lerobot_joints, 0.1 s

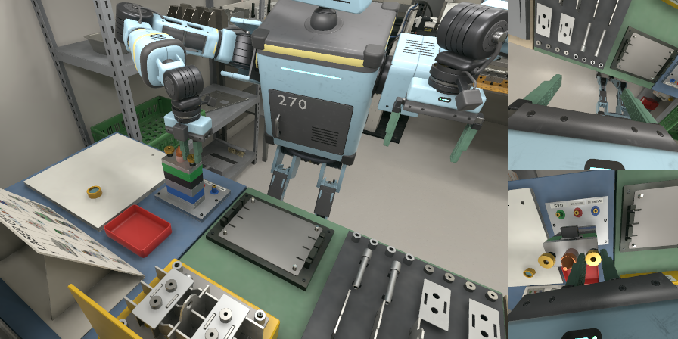R joints 136 50 -116 121 -79 77 64, 409 -227 175, 0 0 -100, -3 100 0, 27. L joints 6 133 32 119 132 -80 43, 370 290 342, 0 0 -100, 0 -100 0, 110. Torso joints 458. Base. Camera 950 191 648, -73 -31 -61, -42 91 3
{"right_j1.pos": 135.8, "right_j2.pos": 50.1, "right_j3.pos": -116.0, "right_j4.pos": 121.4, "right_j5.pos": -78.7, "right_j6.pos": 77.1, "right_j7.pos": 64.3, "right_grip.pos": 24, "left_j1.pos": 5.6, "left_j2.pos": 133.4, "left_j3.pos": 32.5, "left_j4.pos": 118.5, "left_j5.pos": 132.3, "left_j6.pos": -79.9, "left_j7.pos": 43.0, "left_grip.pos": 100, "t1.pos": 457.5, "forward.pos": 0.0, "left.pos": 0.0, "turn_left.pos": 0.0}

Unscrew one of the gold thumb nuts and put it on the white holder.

{"right_j1.pos": 134.9, "right_j2.pos": 50.4, "right_j3.pos": -114.8, "right_j4.pos": 121.2, "right_j5.pos": -79.1, "right_j6.pos": 77.6, "right_j7.pos": 36.8, "right_grip.pos": 0, "left_j1.pos": 5.6, "left_j2.pos": 133.4, "left_j3.pos": 32.5, "left_j4.pos": 118.4, "left_j5.pos": 132.3, "left_j6.pos": -79.9, "left_j7.pos": 42.9, "left_grip.pos": 100, "t1.pos": 457.4, "forward.pos": 0.0, "left.pos": 0.1, "turn_left.pos": 0.0}
